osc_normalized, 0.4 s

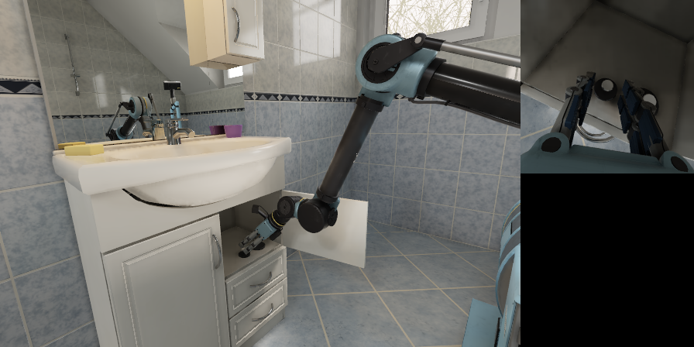R 310 -914 58, 18 -70 -69, -97 -25 0, 46. Camera 914 -237 532, -69 -69 -21, -70 72 -4

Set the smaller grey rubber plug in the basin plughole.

[0.035, -0.171, -0.073, -0.011, 0.008, 0.000, 0.24]
